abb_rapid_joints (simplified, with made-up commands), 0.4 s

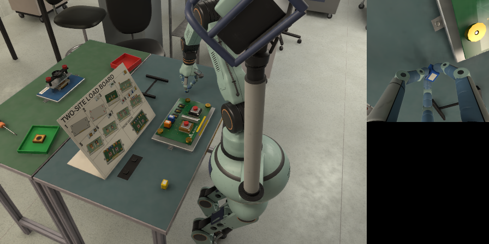R joints 56 31 106 10 39 -88, 254 -407 47, 0 0 -100, 91 41 0, 18, tips 0 -6 145, 20 11 146, -20 11 146. Torso joints 275. Base. Camera 11 847 987, 15 -71 -68, -98 -22 1
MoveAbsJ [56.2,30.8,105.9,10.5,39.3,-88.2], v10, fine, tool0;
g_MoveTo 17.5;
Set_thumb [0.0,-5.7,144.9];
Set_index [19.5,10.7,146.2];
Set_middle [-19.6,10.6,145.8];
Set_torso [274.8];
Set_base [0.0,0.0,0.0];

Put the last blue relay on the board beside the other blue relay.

MoveAbsJ [52.7,21.7,113.0,10.4,41.5,-98.9], v200, fine, tool0;
g_MoveTo 2.7;
Set_thumb [0.0,0.0,141.7];
Set_index [8.8,5.8,142.0];
Set_middle [-9.2,5.2,141.2];
Set_base [0.1,0.1,0.0];
